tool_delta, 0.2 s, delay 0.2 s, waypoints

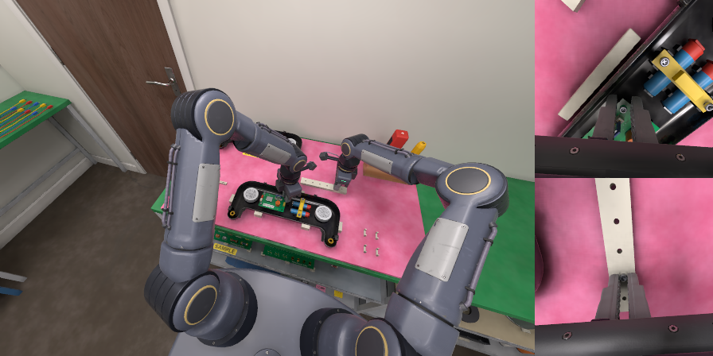R 284 680 477, 0 100 0, 28 0 96, 8. L 75 673 419, 0 100 0, 35 0 -94, 15. Base. Camera 716, 0 80 61, 100 0 0

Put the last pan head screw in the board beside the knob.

R500499486500500500499 L500499485 B500500500
